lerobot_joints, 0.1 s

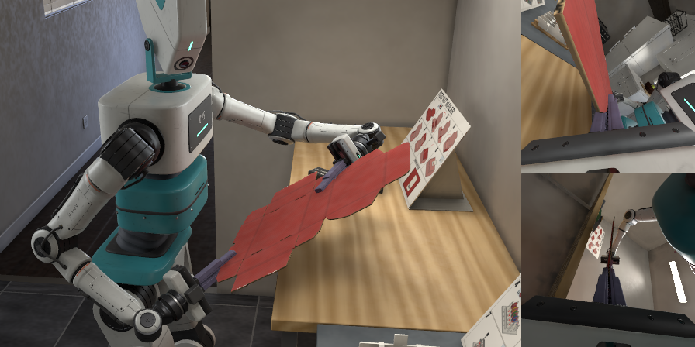R joints -43 -2 17 109 126 -81 -52, 250 -127 46, 57 76 32, -49 0 87, 3. L joints 59 30 -53 73 131 -88 159, 450 24 176, -42 -86 -29, -58 1 81, 3. Torso joints 396. Base. Camera 572 -1452 830, -17 91 -38, 98 19 1
{"right_j1.pos": -43.4, "right_j2.pos": -2.1, "right_j3.pos": 16.9, "right_j4.pos": 108.7, "right_j5.pos": 125.6, "right_j6.pos": -81.4, "right_j7.pos": -51.7, "right_grip.pos": 2, "left_j1.pos": 59.5, "left_j2.pos": 30.3, "left_j3.pos": -52.6, "left_j4.pos": 72.8, "left_j5.pos": 130.8, "left_j6.pos": -88.2, "left_j7.pos": 159.2, "left_grip.pos": 2, "t1.pos": 396.2, "forward.pos": 0.0, "left.pos": 0.0, "turn_left.pos": 0.0}

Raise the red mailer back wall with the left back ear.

{"right_j1.pos": -48.3, "right_j2.pos": -0.5, "right_j3.pos": 16.0, "right_j4.pos": 117.7, "right_j5.pos": 121.4, "right_j6.pos": -71.2, "right_j7.pos": -36.8, "right_grip.pos": 0, "left_j1.pos": 60.3, "left_j2.pos": 30.5, "left_j3.pos": -52.0, "left_j4.pos": 73.2, "left_j5.pos": 128.4, "left_j6.pos": -87.5, "left_j7.pos": 155.3, "left_grip.pos": 0, "t1.pos": 396.1, "forward.pos": 0.0, "left.pos": 0.0, "turn_left.pos": 0.0}
